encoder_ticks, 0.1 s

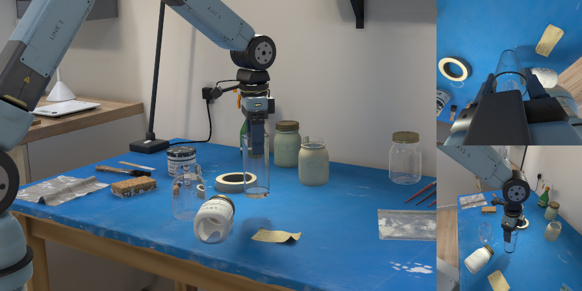R joints -35 32 -6 97 4 52 27, 737 343 175, -1 0 -100, 0 -100 0, 63. Camera 484 -1314 599, 10 97 -24, 99 -11 -4
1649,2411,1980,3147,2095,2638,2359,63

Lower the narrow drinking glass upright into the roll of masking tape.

1641,2415,1980,3137,2094,2645,2370,54
